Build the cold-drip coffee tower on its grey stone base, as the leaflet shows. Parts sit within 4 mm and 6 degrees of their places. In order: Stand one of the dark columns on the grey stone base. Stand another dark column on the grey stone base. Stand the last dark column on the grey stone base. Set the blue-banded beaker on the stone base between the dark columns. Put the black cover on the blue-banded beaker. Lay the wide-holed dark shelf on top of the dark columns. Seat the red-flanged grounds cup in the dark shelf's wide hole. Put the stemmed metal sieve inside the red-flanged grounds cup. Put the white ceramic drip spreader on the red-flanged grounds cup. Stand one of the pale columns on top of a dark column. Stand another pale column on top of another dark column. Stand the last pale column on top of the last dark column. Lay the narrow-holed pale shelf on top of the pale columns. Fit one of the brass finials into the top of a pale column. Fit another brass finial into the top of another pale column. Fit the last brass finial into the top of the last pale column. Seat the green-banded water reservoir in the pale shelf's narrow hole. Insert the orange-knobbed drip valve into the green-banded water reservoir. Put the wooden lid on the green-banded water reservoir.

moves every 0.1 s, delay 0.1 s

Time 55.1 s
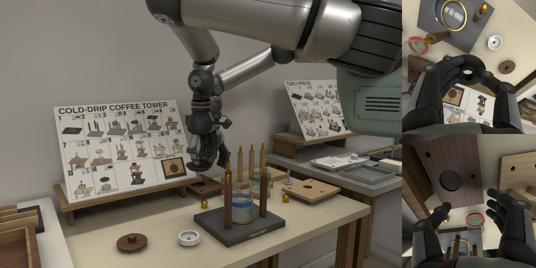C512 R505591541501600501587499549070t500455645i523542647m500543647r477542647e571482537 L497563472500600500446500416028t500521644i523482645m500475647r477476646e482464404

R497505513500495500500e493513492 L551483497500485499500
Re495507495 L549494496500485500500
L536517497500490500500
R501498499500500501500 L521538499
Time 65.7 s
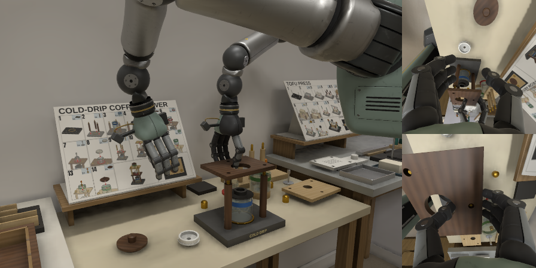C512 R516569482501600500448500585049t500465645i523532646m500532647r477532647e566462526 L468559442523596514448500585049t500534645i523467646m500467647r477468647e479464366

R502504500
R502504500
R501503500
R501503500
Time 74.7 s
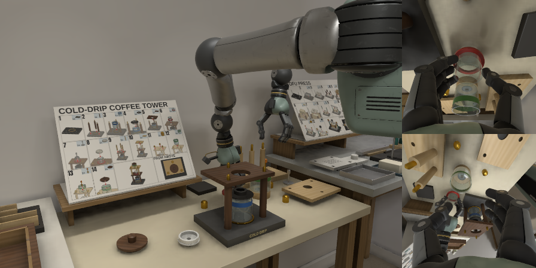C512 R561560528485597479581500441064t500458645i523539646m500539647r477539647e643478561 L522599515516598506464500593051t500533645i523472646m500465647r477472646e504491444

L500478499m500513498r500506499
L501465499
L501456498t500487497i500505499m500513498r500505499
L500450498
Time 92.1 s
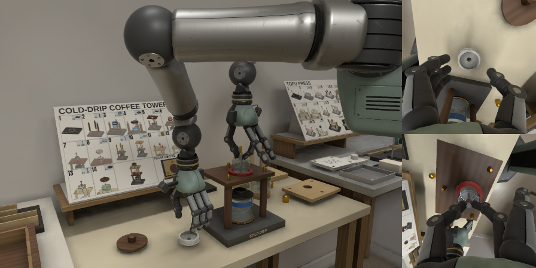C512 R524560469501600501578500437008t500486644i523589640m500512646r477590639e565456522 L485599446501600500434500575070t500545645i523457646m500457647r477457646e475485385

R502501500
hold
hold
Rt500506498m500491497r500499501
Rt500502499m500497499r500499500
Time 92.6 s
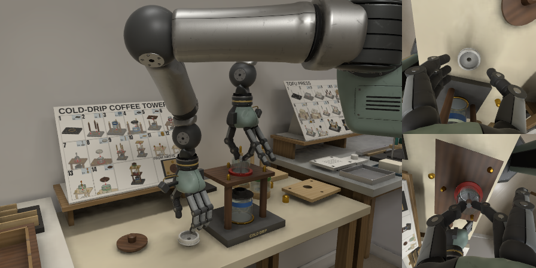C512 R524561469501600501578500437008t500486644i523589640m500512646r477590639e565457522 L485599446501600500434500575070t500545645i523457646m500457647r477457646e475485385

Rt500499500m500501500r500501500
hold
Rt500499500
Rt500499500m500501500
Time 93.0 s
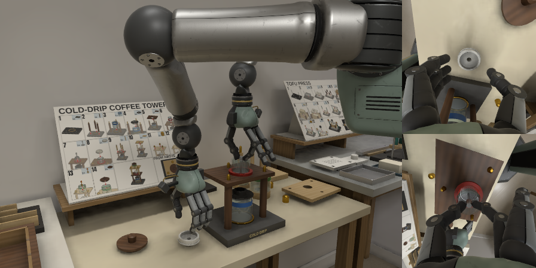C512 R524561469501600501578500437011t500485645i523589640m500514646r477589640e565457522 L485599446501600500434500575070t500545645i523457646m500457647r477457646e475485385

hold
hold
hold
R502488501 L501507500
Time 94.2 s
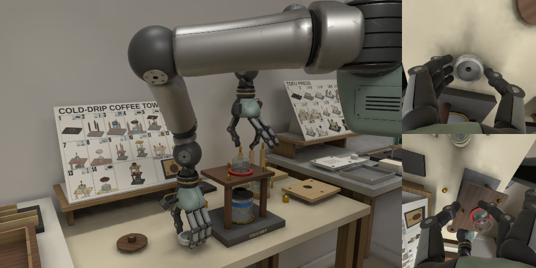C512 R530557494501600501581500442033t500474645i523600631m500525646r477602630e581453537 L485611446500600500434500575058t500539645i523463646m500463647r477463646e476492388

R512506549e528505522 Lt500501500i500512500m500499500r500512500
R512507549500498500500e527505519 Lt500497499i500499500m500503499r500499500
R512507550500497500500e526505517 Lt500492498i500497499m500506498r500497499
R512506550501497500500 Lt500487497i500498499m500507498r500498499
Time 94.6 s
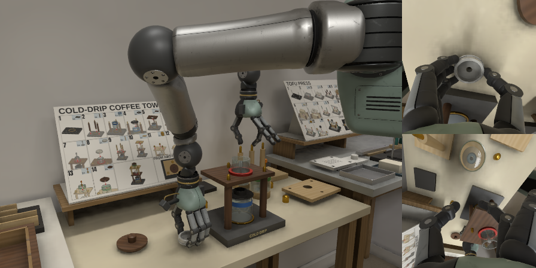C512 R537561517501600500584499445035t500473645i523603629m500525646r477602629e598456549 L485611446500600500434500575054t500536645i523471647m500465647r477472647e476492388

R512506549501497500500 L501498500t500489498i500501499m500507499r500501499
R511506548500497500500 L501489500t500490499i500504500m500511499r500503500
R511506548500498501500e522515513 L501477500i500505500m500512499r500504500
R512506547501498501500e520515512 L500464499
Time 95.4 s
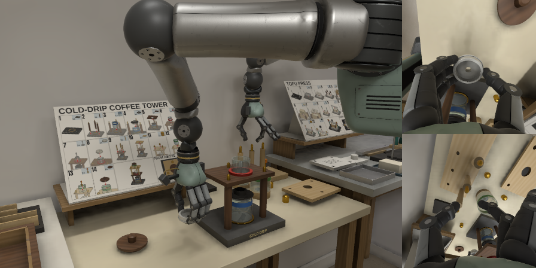C512 R547566555501600500588499452035t500473645i523603629m500525646r477602629e614462557 L485591446500600500434499575052t500534645i523471646m500464647r477472646e475481383

L506447502
R501498499500500500500 L512450507
L519454512e505473509
L527461517e508468520
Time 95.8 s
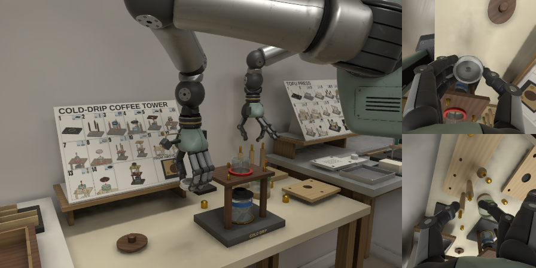C512 R547566558501600500588499452035t500473645i523603629m500525646r477602629e615463557 L488569448500600501434499575052t500534645i523471646m500464647r477472646e477468380

L534466522e510469528
L539474525e509478533
L541481526
L542484527
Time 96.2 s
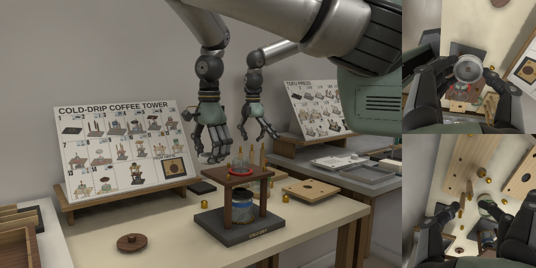C512 R547566558501600500588499452035t500473645i523603629m500525646r477602629e615463557 L504553458499600500434499575052t500534645i523471646m500464647r477472646e482455394

L541487526e515486539
L537495523e517484536
L530504519e513493532
L517513510
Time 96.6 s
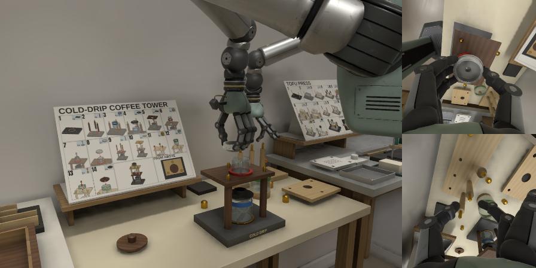C512 R547566558501600500588499452035t500473645i523603629m500525646r477602629e615463557 L519550467499600500434500575052t500534645i523471646m500464647r477472646e488450406

L505517502
L499511498
L500503498
hold
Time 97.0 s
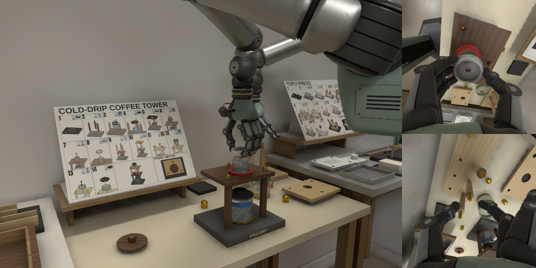C512 R547567558501600500588499452035t500473645i523603629m500525646r477602629e615463557 L524555470500600500434500575052t500534645i523471646m500464647r477472646e489452412

hold
hold
hold
R499499498 L499499498
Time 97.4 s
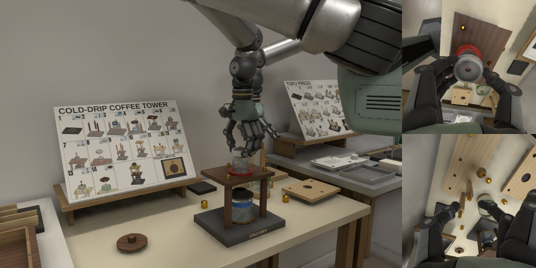C512 R548566558501600500588499452035t500473645i523603629m500525646r477602629e615463557 L524555470500600500434500575052t500534645i523471646m500464647r477472646e489452412

R499499497 L499499497
hold
R500499498
hold
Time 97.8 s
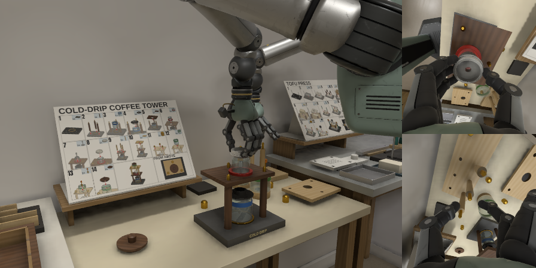C512 R547566558501600500588499452035t500473645i523603629m500525646r477602629e615463557 L524555470500600500434500575052t500534645i523471646m500464647r477472646e489452412

hold
L500500498
L500501498
L501502497
L501503498
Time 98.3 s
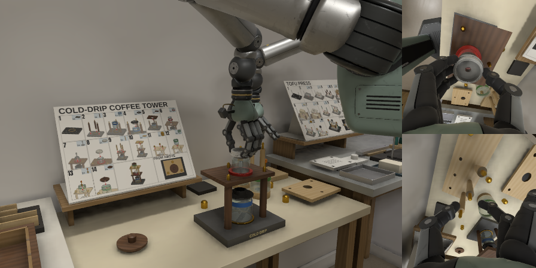C512 R547566558501600500588499452035t500473645i523603629m500525646r477602629e614463557 L524556470500600500434500575052t500534645i523471646m500464647r477472646e488453412

L500503498
L500503499
L500503499
L501503498
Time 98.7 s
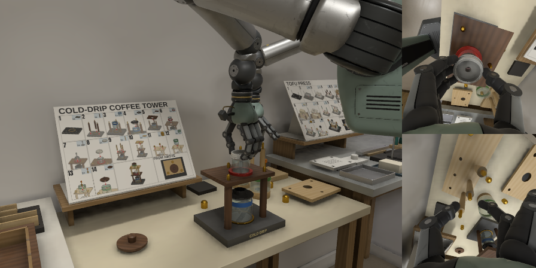C512 R547566558501600500588499452035t500473645i523603629m500525646r477602629e614463557 L524557470500600500434500575052t500534645i523471646m500464647r477472646e488454412

L501503498
L501503498
L500502498
L500499498
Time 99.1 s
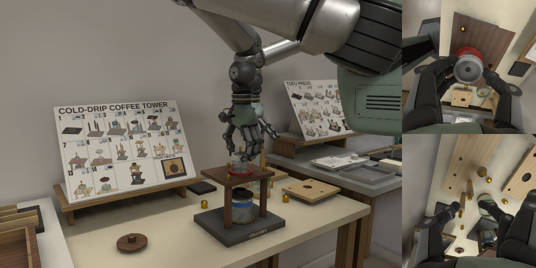C512 R547566558501600500588499452035t500473645i523603629m500525646r477602629e614463557 L524559469500600500434500575052t500534645i523472646m500464647r477472646e488454413

hold
hold
hold
hold
hold
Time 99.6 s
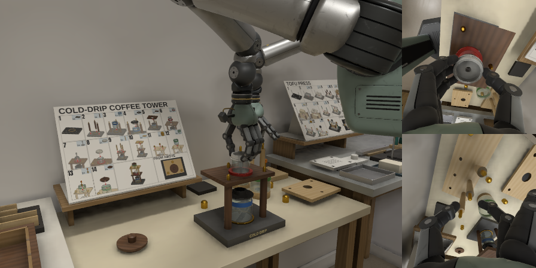C512 R547566558501600500588499452035t500473645i523603629m500525646r477602629e614463557 L524558469500600500434500575052t500534645i523472646m500464647r477472646e488454413

R501508498e498510502 L500499499t500494499i500501499m500506499r500501499
R502519498t500501500m500499500e497519504 Lt500499500i500501500m500501500r500501500
R502526499m500498500e495522504 Lt500501500i500499500m500499500r500499500
R501527499t500505499i500498502m500493499r500498502e493517502 L501498499
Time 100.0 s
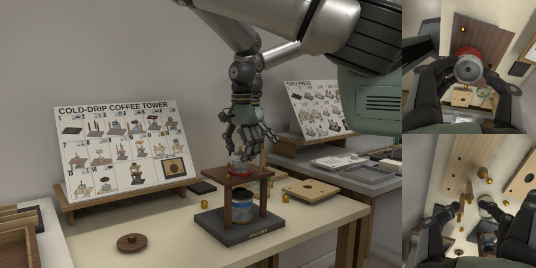C512 R547572558501600500588499452034t500473645i523603629m500525646r477602629e614467558 L524558469500600500434500575054t500535645i523471646m500463647r477471646e488454413

R500523498t500503500i500500499m500498500r500500499 Lt500501500i500499500m500499500r500499500
R501516498t500505500m500496500 L501497498t500501500i500498500m500499500r500498500
R501508498t500507501i500501499m500495501 L500488498t500505500i500495500m500495500r500495500
Rt500510500m500491500 L498479497t500508500i500489500m500493500r500489500
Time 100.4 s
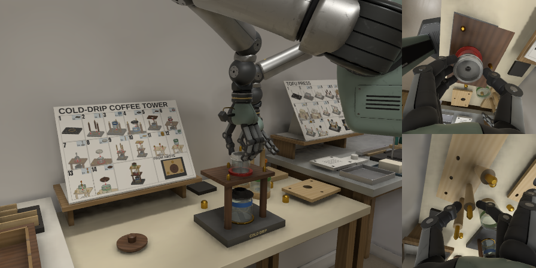C512 R547581558501600500588499452023t500479645i523599632m500520646r477599633e612473559 L524556470500600500434500575058t500537645i523469646m500461647r477469646e488453412

Rt500501500m500498500 L486478490501502498500t500506500m500495500
Rt500504498i500501499m500494497r500503498 L471482482502503497500m500498500
Rt500505498i500497502m500490496r500499501 L458490475504503496500m500501499
R499497498t500506498i500494505r500495504 L452496471504504495500m500502500
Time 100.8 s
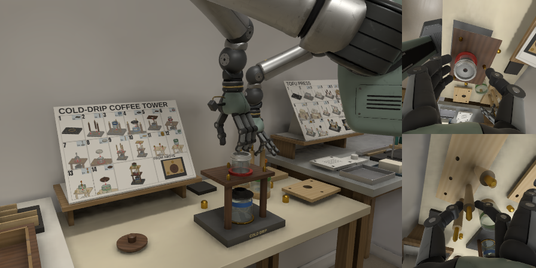C512 R548582558501600500588499452018t500481645i523599632m500517646r477599632e612473559 L515549465503600502436500577068t500542645i523460646m500457647r477460646e486450402

R500490498t500506498i500494505r500493506 L451499471504505494500m500502500e492508449
R501482499i500496503r500493505 L452498472504505495500
R501478500i500496503r500495504 L453498473504504496500
R501476499r500497502 L453499473504504495500
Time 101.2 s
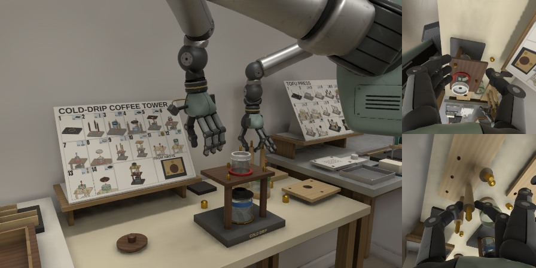C512 R547577558501600500588499452017t500481645i523592638m500517646r477590639e613471558 L493548454512599508442501581066t500542645i523459646m500459647r477459646e481454379

R501469499 L453499473504504495500
R500461499 L455499474504504496500e502505482
R500453498r500499501 L463499478503504497500e502501489
R500450494 L474499485502503498500
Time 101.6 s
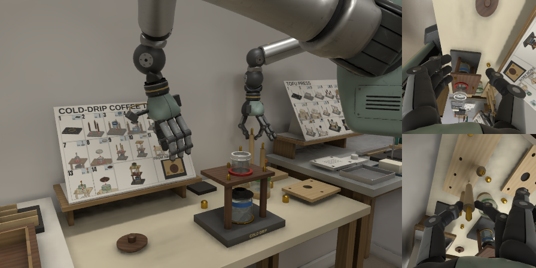C512 R547562558501600500588500452017t500481645i523590640m500517646r477589640e616465558 L473548444520597512446500584066t500543645i523459646m500459647r477459646e481458366

R496452485e496470489 L487499492501501499500
R492460474i500499500r500500499e489467485 L498499497
R487470463 L501499499500500500500
R484482456e477481485
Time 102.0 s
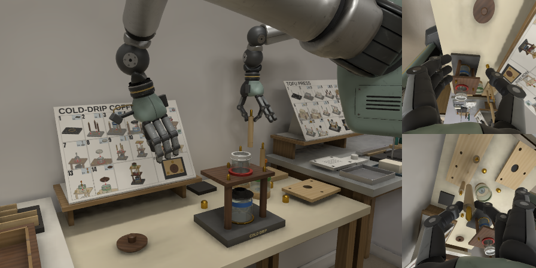C512 R544543550501600501588500452017t500481645i523588640m500517646r477586642e616453554 L468548441522597513448500585066t500543645i523459646m500459647r477459646e481458364

R483488452i500495503e473481482
R483490452e473485482
R484491451500500500500
R484491452
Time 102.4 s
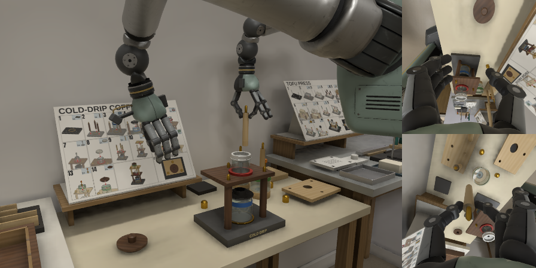C512 R535538530501600501588500452017t500481645i523584643m500517646r477584643e606445547 L467548441522597513448500586066t500543645i523459646m500459647r477459646e481458365

R484492452
R483491451
R483491452
R483491452e472488470
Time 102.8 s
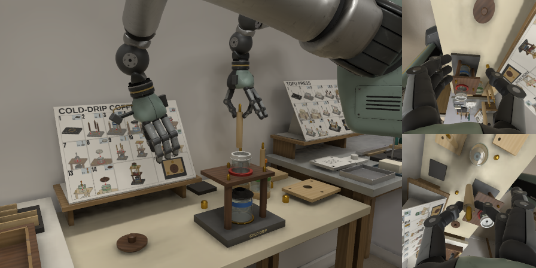C512 R527535509501600501588500452017t500481645i523583643m500517646r477584643e594442540 L468548441522597513448500586066t500543645i523459646m500459647r477459646e481458365

R484491452e475483465
R484492453e475489466
R486500459e475500474
R489508468
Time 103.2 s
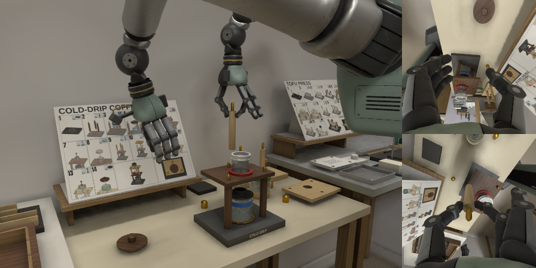C512 R518532488501600501588500452017t500481645i523583643m500517646r477584643e582437526 L467548441522597513448500585066t500543645i523459646m500459647r477459646e481458365

R495515483
R500517495
R503511501
hold
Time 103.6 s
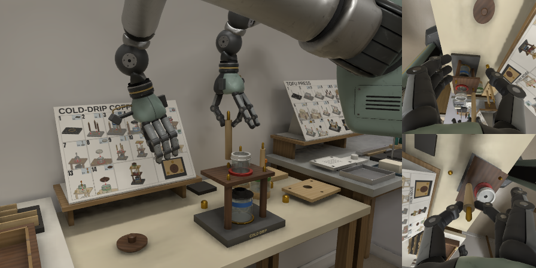C512 R516539482501600501588500452017t500481645i523583643m500517646r477584643e574441522 L467548441522597513448500586066t500543645i523459646m500459647r477459646e481458365

R502499500
hold
hold
hold
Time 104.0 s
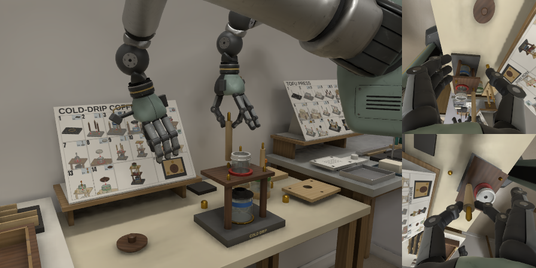C512 R516539482501600501588500452017t500481645i523583643m500517646r477584643e574441522 L467548441522597514448500585066t500543645i523459646m500459647r477459646e481458365

L502499501
R503499502 L503499502
hold
R502499501
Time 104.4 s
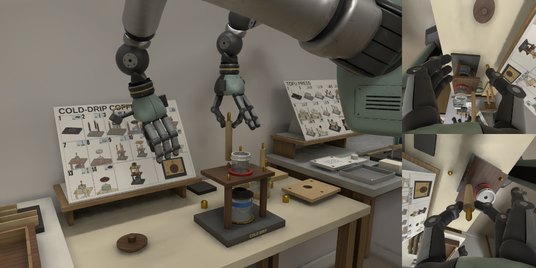C512 R516539483501600501588500452017t500481645i523583643m500517646r477584643e575441522 L468548442522597513448500585066t500543645i523459646m500459647r477459646e481458365

hold
hold
R501500500
R501502501
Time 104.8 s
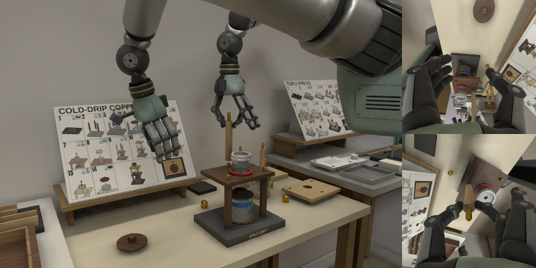C512 R516539483501600501588500452017t500481645i523583643m500517646r477584643e575441522 L468548442522597513448500586066t500543645i523459646m500459647r477459646e481458365

R501503501
R502503501
R502503500
R502504500
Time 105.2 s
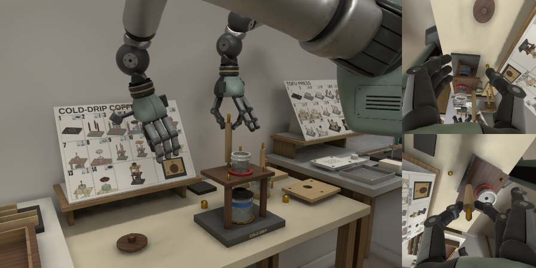C512 R516540483501600501588500452017t500481645i523583643m500517646r477584643e574442523 L468548442522597513448500585066t500543645i523459646m500459647r477459646e481458365

R502505500
R502505500
R501504500
R501504501
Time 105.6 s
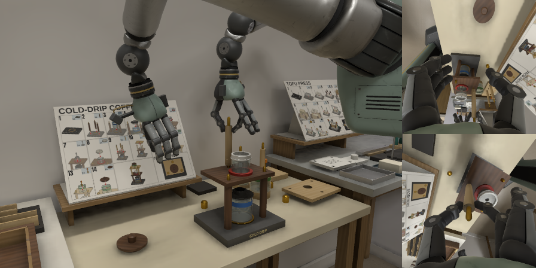C512 R516543483501600501588500452017t500481645i523583643m500517646r477584643e574443523 L468548442522597513448500585066t500543645i523459646m500459647r477459646e481458365

R502505501
R502505500
R502503500
R502501500
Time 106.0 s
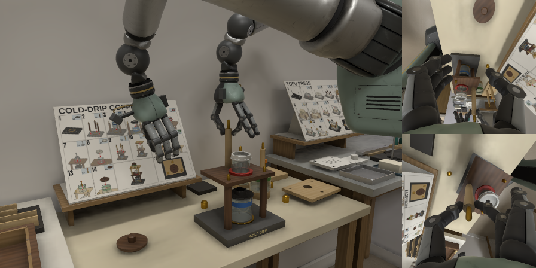C512 R516545483501600501588500452017t500482645i523583643m500517646r477584643e573444523 L468548442522597513448500585066t500543645i523459646m500459647r477459646e481458365

R502499500
hold
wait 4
R502499501t500503499m500496499r500503499
Rt500501500m500499500r500501500
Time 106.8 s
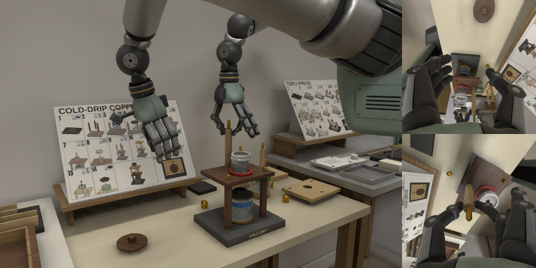C512 R516545483501600501588500452017t500482645i523583643m500517646r477584643e573444523 L468548442522597513448500586066t500543645i523459646m500459647r477459646e481458365

Rt500499500m500501500
Rt500499500r500498501
R501499500t500499500m500501500
R501497500t500498500i500501499r500499500
R502489500t500495500i500504498m500505500r500502499
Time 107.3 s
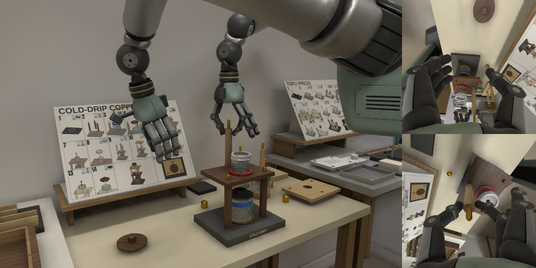C512 R516545483501600501588500452021t500480645i523583643m500519646r477583644e573444523 L468548442522597513448500585066t500543645i523459646m500459647r477459646e481458365

R502480500m500504500r500502499
R502475500i500508495r500508495
R502473501t500499500i500511492r500511493
R504472505t500497500i500511492m500503500r500513490
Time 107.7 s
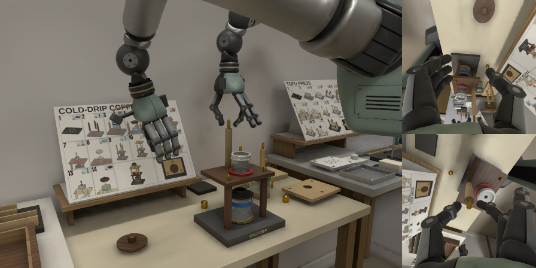C512 R516536483501600501588500452029t500476645i523590640m500523646r477588641e575441522 L468548442522597513448500585066t500543645i523459646m500459647r477459646e481458365

R507474510i500508494r500511491
R514492524i500506495
R520511538i500504496
R523520546i500503497r500506495e523509530
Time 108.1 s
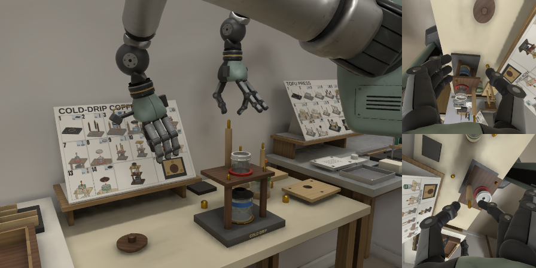C512 R520530490501600501588500452034t500473645i523600632m500525647r477597634e581436525 L468548441522597514448500585066t500543645i523459646m500459647r477459646e481458365

R524521546i500503497e524509528
R524521545i500503498e525511528
R524520543e525513526
R524520544e526513524
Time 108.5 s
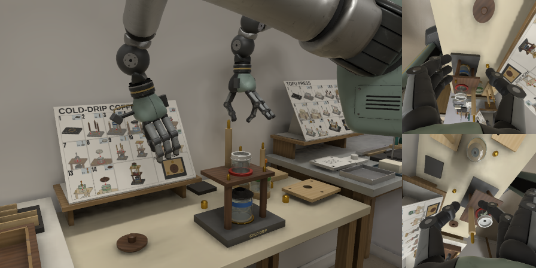C512 R530539510501600500588500452034t500473645i523601631m500525647r477602630e593441538 L468548442522597513448500585066t500543645i523459646m500459647r477459646e481458365

R524521544i500502498e525513522
R523521546i500501499e526514521
R523521546e525515518
R523521544500501500500e525517517
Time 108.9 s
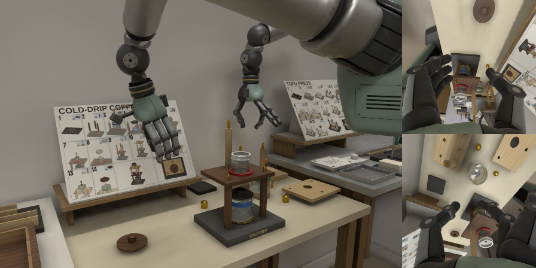C512 R542550531501600500588499452034t500473645i523602629m500525647r477603629e608448549 L468548442522597513448500585066t500543645i523459646m500459647r477459646e481458365

R524520544e526524519
R523520544e525524517
R523521544e523520513
R522520544e522520511
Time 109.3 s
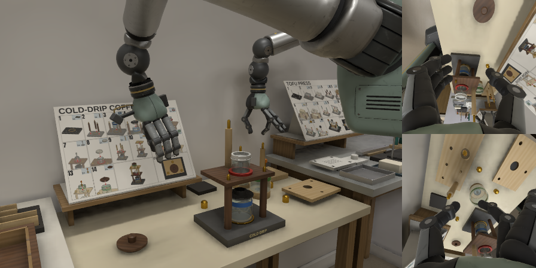C512 R553559550501600500588499452034t500473645i523602629m500525647r477603629e621457556 L468548442522597513448500585066t500543645i523459646m500459647r477459646e481458365

R521518541e520522510
R518515532
R513511524
R507505512
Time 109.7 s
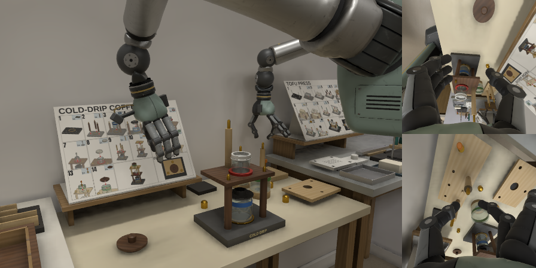C512 R560565564501600500588499452034t500473645i523602629m500525647r477603629e627464559 L468548442522597513448500585066t500543645i523459646m500459647r477459646e481458365

hold
hold
hold
hold
